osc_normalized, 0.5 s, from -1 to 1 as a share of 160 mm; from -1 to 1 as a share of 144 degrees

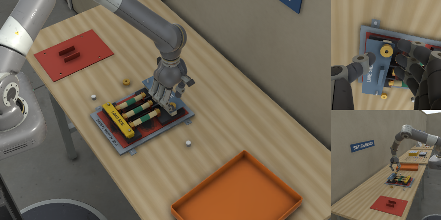R 610 9 982, -1 0 -100, -95 -31 1, 38, tips 0 -32 176, 30 29 178, 0 29 178, -30 29 178. Base. Camera 135 -1093 2293, 25 61 -75, 91 -42 -4

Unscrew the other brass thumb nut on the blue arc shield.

[0.003, 0.000, -0.155, 0.000, -0.002, -0.001, 0.72, 0.000, 0.061, 0.000, 0.000, -0.034, 0.000, 0.000, -0.037, 0.000, 0.000, -0.044, -0.001, 0.000, 0.000, 0.000]
